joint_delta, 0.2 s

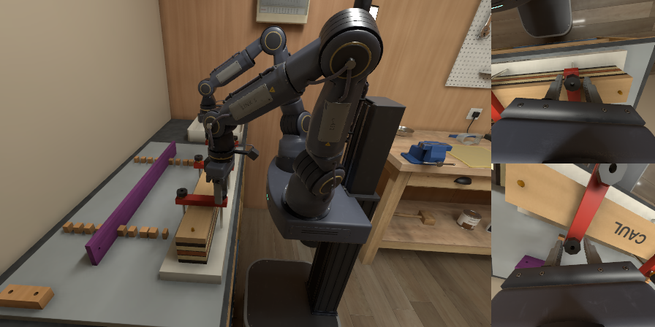R joints -37 29 -44 103 0 54 150, 446 -220 182, 0 0 -100, -47 88 0, 41. L joints 26 7 34 125 -30 55 -164, 331 221 184, 0 0 -100, 19 98 0, 41. Torso joints 586. Base. Camera 255 778 590, 2 -88 -47, -100 -4 4

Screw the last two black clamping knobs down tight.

R506488514498484509448500 L490494495498503506570505 B500500500
